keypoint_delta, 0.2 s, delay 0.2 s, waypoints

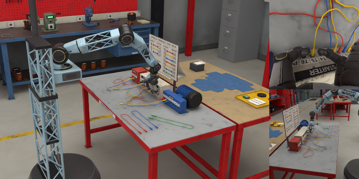R 141 1155 2819, -10 94 32, -53 -32 79, 20, tips 0 -23 157, 30 125 157, 0 21 160, -30 124 157. Camera 1222, 0 38 93, 100 0 0

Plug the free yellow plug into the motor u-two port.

R438470476502503475536513481t500500500i500500500m500500500r500500500
